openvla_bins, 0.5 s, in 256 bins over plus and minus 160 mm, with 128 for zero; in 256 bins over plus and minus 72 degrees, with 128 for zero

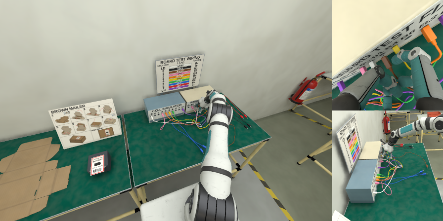R 306 -39 1203, -17 29 94, 28 93 -23, 39, tips 0 28 100, 22 -3 139, 16 22 109, -16 22 108, -22 -3 139. Base. Camera 1732, 0 -73 -68

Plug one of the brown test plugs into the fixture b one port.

129 133 124 126 129 127 64 128 128 128 120 129 128 128 128 128 128 128 128 137 127 128 128 128 128
